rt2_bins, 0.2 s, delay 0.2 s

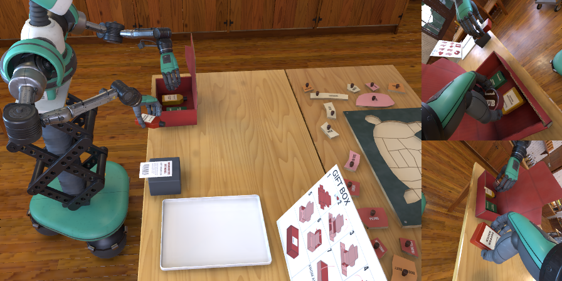R 413 -248 934, 15 -9 -98, 47 88 -1, 48, tips 16 12 125, 21 74 126, 4 75 126, -12 76 121, -27 71 109. L 509 35 901, 16 0 -99, 2 100 0, 51, tips 15 -11 125, 20 -75 126, 4 -77 126, -13 -71 121, -27 -72 109. Base. Camera 518 -1470 1892, 8 74 -66, 99 -12 -1

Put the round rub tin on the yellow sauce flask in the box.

0 128 128 128 128 128 128 168 128 128 128 128 128 128 128 128 128 128 128 128 128 128 128 128 128 116 128 128 128 161 128 128 128 128 128 128 128 128 128 128 128 128 128 128 128 128 128 128
